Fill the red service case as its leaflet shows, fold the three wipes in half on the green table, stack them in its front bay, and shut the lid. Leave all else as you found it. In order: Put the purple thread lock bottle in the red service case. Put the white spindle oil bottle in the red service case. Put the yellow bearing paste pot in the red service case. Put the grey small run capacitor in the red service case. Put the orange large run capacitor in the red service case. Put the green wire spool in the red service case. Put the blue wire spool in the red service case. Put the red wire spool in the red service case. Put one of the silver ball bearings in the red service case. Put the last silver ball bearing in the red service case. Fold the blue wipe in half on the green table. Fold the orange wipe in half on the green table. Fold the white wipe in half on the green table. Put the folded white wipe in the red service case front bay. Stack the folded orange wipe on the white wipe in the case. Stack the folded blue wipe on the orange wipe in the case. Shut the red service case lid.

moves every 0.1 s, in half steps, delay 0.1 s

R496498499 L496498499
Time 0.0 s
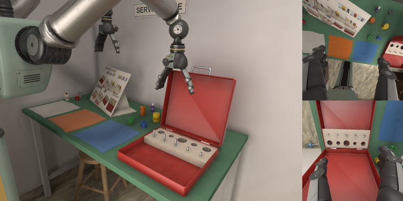C518 R526543443500600500416500555126t500425645i523574647m500574647r477574647e482454385 L440510527500600500584500446126t500576645i523426647m500426647r477426647e362438511

E509501
E532503
E565505
E598508
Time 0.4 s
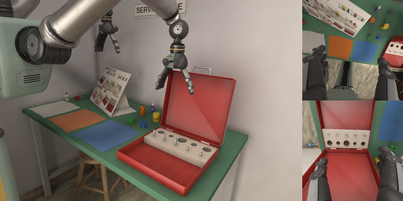C518 R526543443499600500416500555126t500425645i523574647m500574647r477574647e482454385 L440510527500600500584500446126t500576645i523426647m500426647r477426647e362438510

E623510
E636511
E638511
E624510
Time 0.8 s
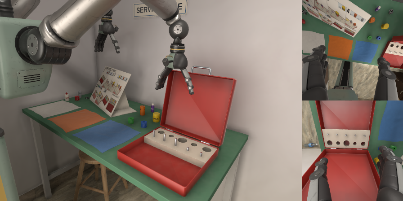C518 R526543443499600500416499555126t500425645i523574647m500574647r477574647e482454385 L440510527500600500584500446126t500576645i523426647m500426647r477426647e362438510

E597507
E561505
hold
hold
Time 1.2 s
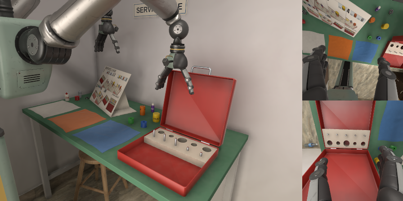C518 R526543443499600500416500555126t500425645i523574647m500574647r477574647e482454385 L440510527500600500584500446126t500576645i523426647m500426647r477426647e362438510

hold
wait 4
Ri500504499r500504499
Ri500512494r500512494
Ri500518490r500518490
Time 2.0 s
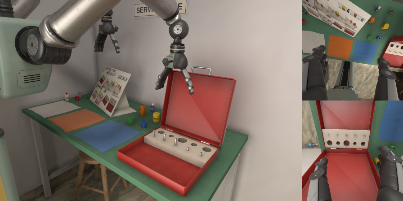C518 R526543443499600500416500555126t500425645i523575646m500574647r477575646e482454385 L440510527500600500584500446126t500576645i523426647m500426647r477426647e362438510

Ri500517490r500517490
Ri500513491r500513491
Ri500511492r500511492
Ri500508493r500508493
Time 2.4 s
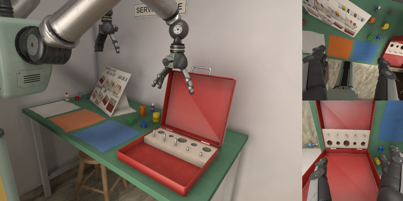C518 R526543443499600500416500555126t500424645i523594636m500574647r477594636e482454385 L440510527500600500584500446126t500576645i523426647m500426647r477426647e362438510

Ri500506496r500506496
hold
L494500500
R494498500 L491500499 B501499499
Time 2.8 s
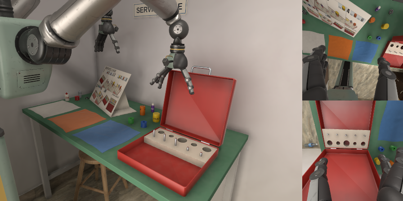C518 R526543443499600500416500555126t500424645i523602629m500574647r477602629e482454385 L440510527500600500584500446126t500576645i523426647m500426647r477426647e362438510

R490496501 L487498500 B502497499
R487498504 L485498501 B502496499
R487500504 L484498501 B503495498
R482498504500498500500 L479498501500498500500 B504494497
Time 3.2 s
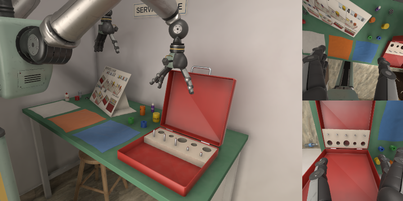C518 R526543443499600500416500555126t500424645i523602629m500574647r477602629e483454384 L439510527500600500584500446126t500576645i523426647m500426647r477426647e362438512

R479496507 L475498502 B504493497
R477498508 L474500505 B505492497
R475498507500498500500 L472500504500498500500 B506491497
R474498509 L468498505 B506490496
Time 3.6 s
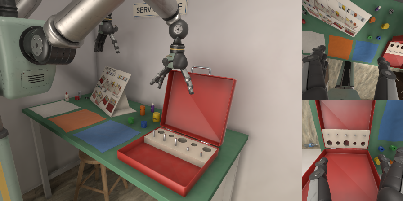C518 R526543443499600500416500555126t500424645i523602629m500574647r477602629e487454382 L439510527500600500584500446126t500576645i523426647m500426647r477426647e362436515

R472498510500498500500 L466498506 B506489496
R470496511 L463498503500498500500 B507489496
R468498512500498500500 L463498503 B507488495
R466498512 L462500505500498500500 B507488495
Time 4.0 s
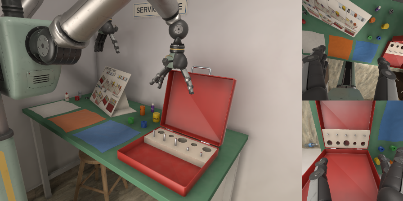C518 R526543443500600500416500555126t500424645i523602629m500574647r477602629e492454379 L439510527500600500584500446126t500576645i523426647m500426647r477426647e362435519

R464498511500498500500 L458500507 B508487495
R464498511 L457498505500498500500 B509486495
R464498513502498499500 L458498507 B508486494
R464498514501496502500 L457498506500498500500 B508486494
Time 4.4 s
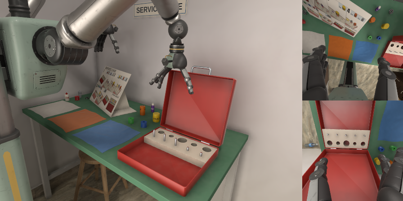C518 R526543443500600500416500555126t500424645i523602629m500574647r477602629e497453376 L439510527500600500584500446126t500576645i523426647m500426647r477426647e362434523

R460498513 L455498505500498500500 B509486494
R460496513500498500500 L455498507500498500500 B509486495
R463498515 L458500508500496500500 B508486495
R465498514500498500500 L457500506 B508486495
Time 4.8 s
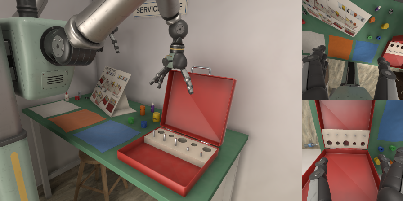C518 R525543443499600500416500555126t500424645i523602629m500574647r477602629e502453375 L439510527500600500584500446126t500576645i523426647m500426647r477426647e362434525

R464498512 L457498505 B509486494
R464498513502498499500 L458498504500498500500 B508487494
R466498512 L459500506 B508487495
R466496512500496500500 L459498506 B508487496
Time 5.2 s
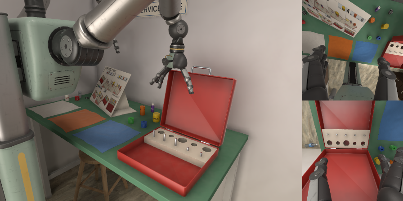C518 R526543443500600500416500555126t500424645i523602629m500574647r477602629e509452372 L440510527500600500584500446126t500576645i523426647m500426647r477426647e362434529

R468498511 L463498505500498500500 B507488496
R470498511 L466500506 B506489495
R471498508501498502500 L465500504500498500500 B506490495
R475498509 L469498503 B506491496
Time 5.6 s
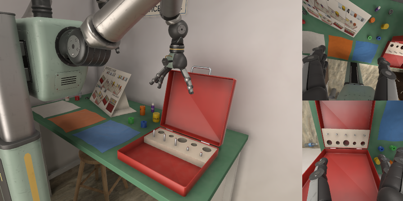C518 R526543443500600500416500555126t500424645i523602629m500574647r477602629e513451372 L439510527500600500584500446126t500576645i523426647m500426647r477426647e362435530

R477498508 L473498503500498500500 B505491497
R477498508 L476498504 B505492497
R481498506 L479500503 B504493498
R483498506500498500500 L479500503 B504494498
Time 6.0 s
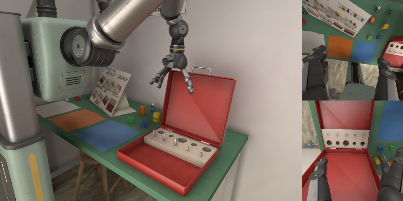C518 R526543443499600500416499555126t500424645i523602629m500574647r477602629e518450372 L440510527501600500584500446126t500576645i523426647m500426647r477426647e363435531

R486498504 L481500502 B503495498
R490498502 L487498500 B502497498
R492498502 L491498500
L494498501500498500500 B501499500
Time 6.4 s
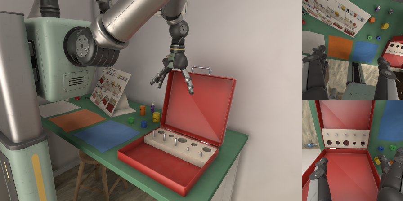C518 R526543443499600500416499555126t500424645i523602629m500574647r477602629e519449371 L440510527500600500584500445126t500576645i523426647m500426647r477426647e363436531

hold
R497498499
R497498499
hold
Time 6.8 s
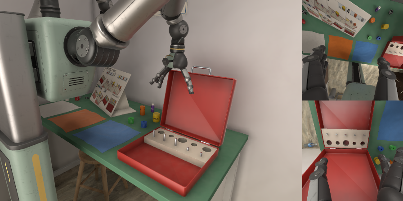C518 R526543443499600500416499555126t500424645i523602629m500574647r477602629e519449372 L440510527500600500584500446126t500576645i523426647m500426647r477426647e363436531

hold
hold
R497500499 L497500499
Re508490507 Le504492509
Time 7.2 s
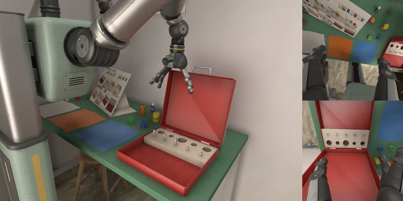C518 R526543443499600500416499555126t500424645i523602629m500574647r477602629e519449371 L440510527500600500584500446126t500576645i523426647m500426647r477426647e363436531

R497500499e513482509 L497500499e504486514
Re514480511 Le503482516
Re514480511 L496502500e505482515
Re515476513 Le506480517
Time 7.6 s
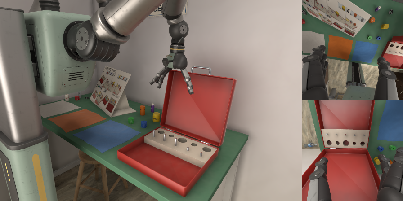C518 R526543443499600500416499555126t500424645i523602629m500574647r477602629e521446373 L440510527500600500584500446126t500576645i523426647m500426647r477426647e364433533

Re515476513 Le506480517
Re514480511 Le507480515
Re511484510 L497498499e505484511
R497496499e508486507 Le504488509
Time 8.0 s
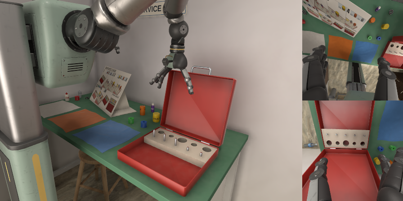C518 R526543443499600500416499555126t500424645i523602629m500574647r477602629e524441375 L440510527500600500584500446126t500576645i523426647m500426647r477426647e365428537

hold
hold
R497498499
hold
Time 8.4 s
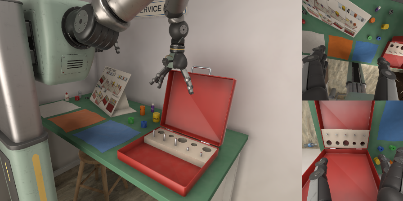C518 R526543443499600500416499555126t500424645i523602629m500574647r477602629e525440375 L440510527500600500584500446126t500576645i523426647m500426647r477426647e365427538

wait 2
Li500498499r500498499
Li500491496r500491496
Li500483491r500483491
Li500481489r500481489
Li500481487r500481487
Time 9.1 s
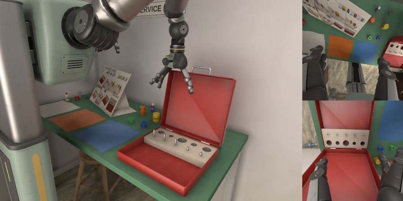C518 R526543443499600500416499555126t500424645i523602629m500574647r477602629e525440375 L440510527500600500584500446126t500576645i523418643m500426647r477418643e365427538

Li500486490r500486490
Li500492494r500492494
hold
hold
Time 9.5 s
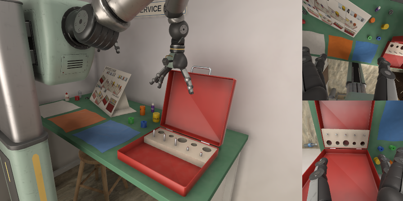C518 R526543443499600500416499555126t500424645i523602629m500574647r477602629e525440375 L440510527500600500584500446126t500576645i523398630m500426647r477398630e365427538

L493506499500494500500t500496500m500504500
L487514501500486500500t500493500m500507500
L481524507500476500500t500490500m500509500
L476532511500470500500t500490500m500510500
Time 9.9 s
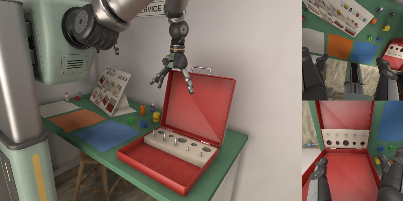C518 R526543443499600500416499555126t500424645i523602629m500574647r477602629e525440375 L438513527500600500588500453121t500570645i523398630m500432647r477398630e364428539

L474538510500466500500t500491500m500510500
L474540510500464500500t500492500m500511500
L474538510500464500500t500494500m500511500
L474538510502464499500t500494500m500511500
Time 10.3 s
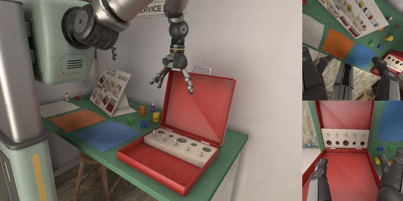C518 R526543443499600500416499555126t500424645i523602629m500574647r477602629e525440375 L433521530500600500597500477097t500560646i523398630m500445647r477398630e361433543

L472540511502462499500t500494499m500511500e483522516
L474540510500462500500t500493499m500511500e485522516
L474538510499464498500t500492499m500511500e484524514
L474540510500464500500t500491500m500510500
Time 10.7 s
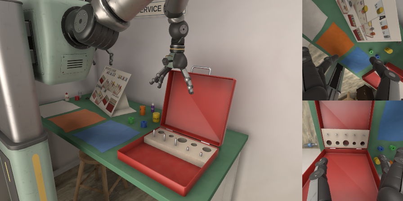C518 R526543443499600500416499555126t500424645i523602629m500574647r477602629e525439375 L428530532500600500600500506077t500553645i523398630m500458647r477398630e357438547

L474538510500464500500t500491500m500505500
L474538510500464500500t500491500m500504500
L474538510500464500500t500491500m500502500
L474538510500464500500t500491500
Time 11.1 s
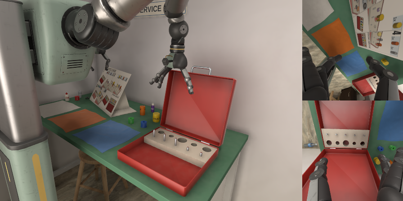C518 R526543443499600500416499555126t500424645i523602629m500574647r477602629e525439375 L423539535500600500594500533060t500543645i523398630m500465647r477398630e353444550

L474538510500464500500t500493499i500501501m500513497r500501501
L476540509502464499500t500499500i500500499m500500499r500500499
L476540509502464499500t500498500m500497500
L474538510500464500500i500499499m500494501r500499499e485522507
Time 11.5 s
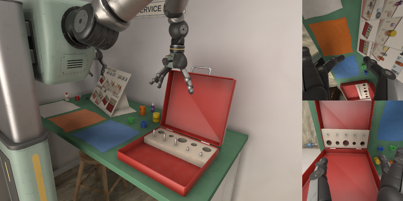C518 R526543443499600500416499555126t500424645i523602629m500574647r477602629e525439375 L417548538500600500581500558049t500537645i523399630m500470646r477399630e350451553

L474534510500464500500
L472534511500464500500
L469528514500464500500
L469520519500466500500
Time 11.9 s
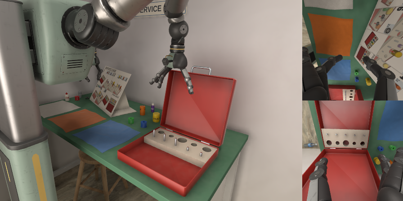C518 R526543443499600500416499555126t500424645i523602629m500574647r477602629e525439375 L411557541500600500560500580052t500536645i523397629m500466646r477397629e343458554

L467516519500464500500
L465516520500464500500
L466514522503464501500
L466514522501464502500e471514494
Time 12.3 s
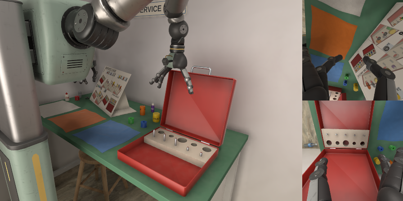C518 R526543443499600500416499555126t500424645i523602629m500574647r477602629e525439375 L405560545500600500539500592052t500536645i523397629m500466646r477397629e337462554

L465514520500464500500e469514490
L467514519502464499500
L465514520502464499500
L465514520500464500500
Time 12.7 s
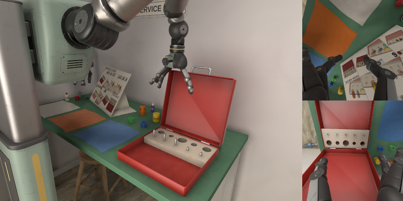C518 R526543443499600500416499555126t500424645i523602629m500574647r477602629e525440375 L398564550500600500511500599052t500536645i523397629m500466646r477397629e330466552

L468514521500464500500
L468514521501464502500
L467514519501464502500
L467514519500464500500
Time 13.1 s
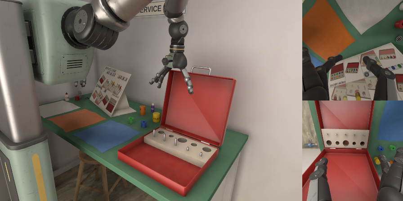C518 R526543443499600500416499555126t500424645i523602629m500574647r477602629e525439375 L390567555500600500484500599052t500536645i523397629m500466646r477397629e322472549

L467514519500464500500
L465514520500464500500
L465514520500464500500
L466512522503464501500
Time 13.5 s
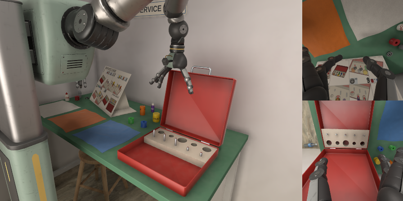C518 R526543443499600500416499555126t500424645i523602629m500574647r477602629e525439375 L383571560500600500457500590052t500536645i523397629m500466646r477397629e316477546

L466510522503464501500
L466508522500464500500e478526486
L466508522500464500500
L464508523501464502500
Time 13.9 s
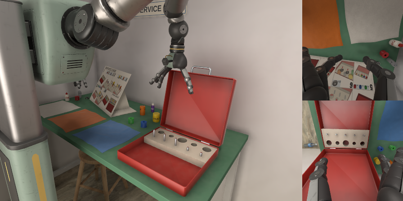C518 R526543443499600500416499555126t500424645i523602629m500574647r477602629e525440375 L376573565500600500434500575052t500536645i523397629m500466646r477397629e310483542

L467508524500464500500
L467508524500462500500
L466508522503464501500
L464508523503464501500
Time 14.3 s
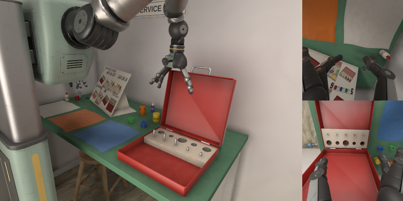C518 R526543443499600500416499555126t500424645i523602629m500574647r477602629e525439375 L368575571500600500415500553052t500536645i523397629m500466646r477397629e306486539

L464510523500464500500
L466508522500464500500
L466508522500464500500
L466508522501464502500
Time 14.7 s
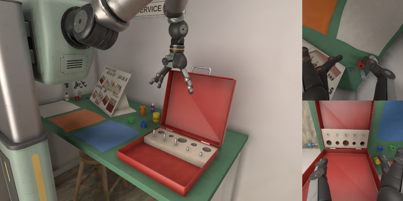C518 R525543443499600500416499555126t500424645i523602629m500574647r477602629e525439375 L361578577500600500404500528052t500536645i523397629m500466646r477397629e304488537

L468508521503464501500
L470508520502466499500
L476504515500476500500
L483502510500484500500
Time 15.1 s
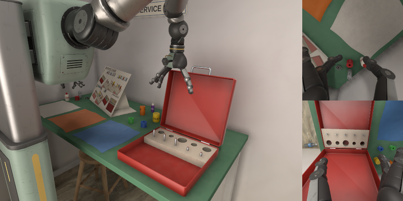C518 R525543443499600500416499555126t500424645i523602629m500574647r477602629e525439375 L353580582500600500400500501052t500536645i523397629m500466646r477397629e302490535

hold
L497500499501498502500
hold
hold
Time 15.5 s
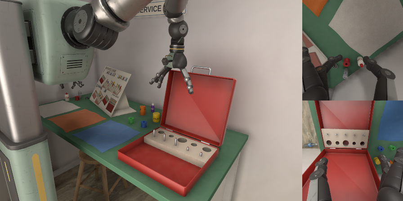C518 R525543443499600500416499555126t500424645i523602629m500574647r477602629e525439375 L352580583499600500400499497052t500536645i523397629m500466646r477397629e302490535

hold
hold
L500496496
hold
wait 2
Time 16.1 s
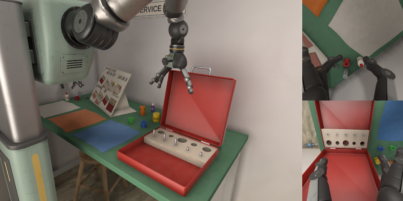C518 R525543443499600500416499555126t500424645i523602629m500574647r477602629e525439375 L352580583499600500400499497052t500536645i523397629m500466646r477397629e302490535

hold
R502500495500502500500
R504500494502504499500
R507500490503506501500
R509502487505510502500
R510504484505514502500e498514472
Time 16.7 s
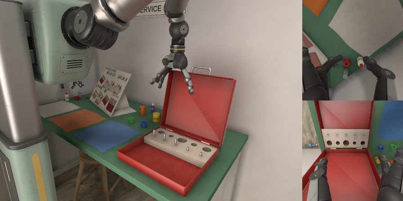C518 R527543442499600501418498558126t500424645i523602629m500574647r477602629e525442372 L352580583499600500400499497052t500536645i523397629m500466646r477397629e302490535

R511504482505514502500e497514470
R511506482508516503500e498524466
R510510482509518505500e500532461
R508514483510520507500e500538461
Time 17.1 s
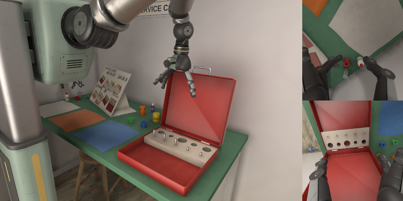C518 R529544440497600506425494566126t500424645i523602629m500574647r477602629e525445366 L352580583499600500400499497052t500536645i523397629m500466646r477397629e302490535

R504518485510520508500
R500522487510520508500
R495524494509518511500
R488530499510518513500e506564471
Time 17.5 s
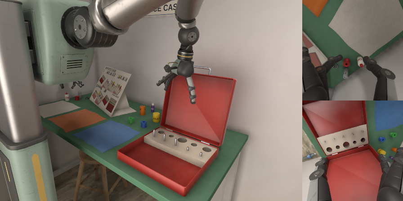C518 R530548437493599515436484575126t500424645i523602629m500574647r477602629e525456356 L352580583499600500400499497052t500536645i523397629m500466646r477397629e302490535

R483532506511516515500e508576474
R474536516511514515500e511580482
R467536524510512517500e514582492
R461536531510508517500e514582502
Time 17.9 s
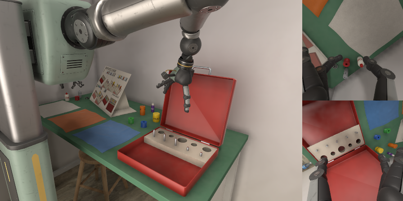C518 R526556440484596524448471581126t500424645i523602629m500574647r477602629e526471351 L352580583499600500400499497052t500536645i523397629m500466646r477397629e302490535

R455534541510504517500e518584516 L499498498
R446532551508500516500
R442528555507498515500e525582541
R436526558507494515500e525566550
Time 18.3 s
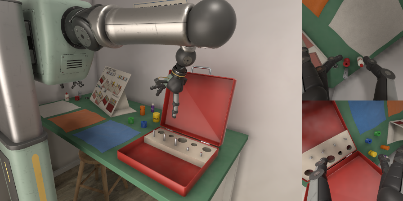C518 R514564451471590531456458580126t500424645i523602629m500574647r477602629e531494356 L352580583499600500400499497052t500536645i523397629m500466646r477397629e302490535

R433518559506490513500e526558561
R432514558502486510500e527554573
R428514555501484506500e527544582
R433510551499482503500e526528585
